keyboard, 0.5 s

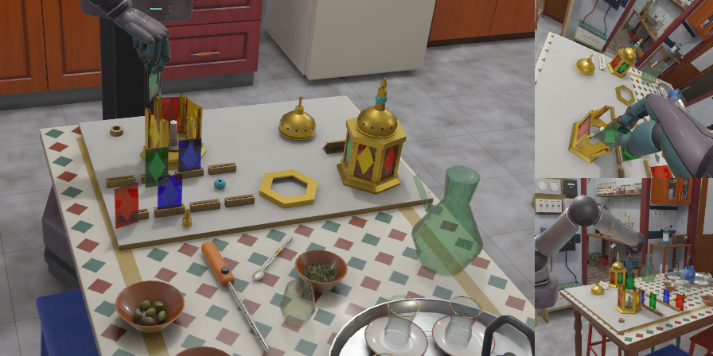R -181 814 1628, 8 100 -2, 97 -9 -21, 0, tips 15 39 124, 23 54 125, 7 52 125, -10 43 56, -22 42 51. Camera 1039, 4 55 83, 100 -8 0

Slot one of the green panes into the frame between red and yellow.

> d1 f4
